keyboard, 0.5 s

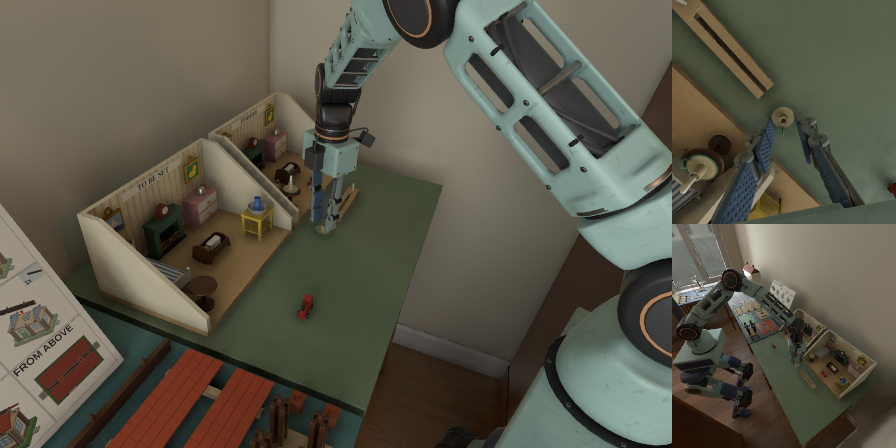R 24 517 748, 0 100 0, 69 0 -72, 31. Base. Camera 557, 6 58 81, 100 -10 0

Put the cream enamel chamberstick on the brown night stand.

> d1 f12 w1
